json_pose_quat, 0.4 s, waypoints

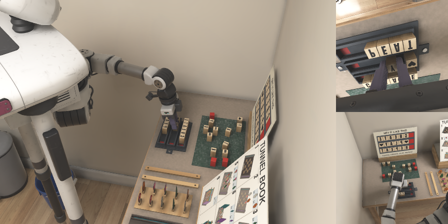R 622 -62 37, 13 -16 -98, 78 63 0, 19. Base. Camera -41 -838 966, 48 59 -65, 78 -63 0
{"arm": {"position": [0.622, -0.062, 0.037], "rotation": [0.096, 0.431, 0.896, -0.044], "gripper": 0.019}, "base": [0.000, 0.000, 0.000]}

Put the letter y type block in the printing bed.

{"arm": {"position": [0.622, -0.062, 0.036], "gripper": 0.034}}
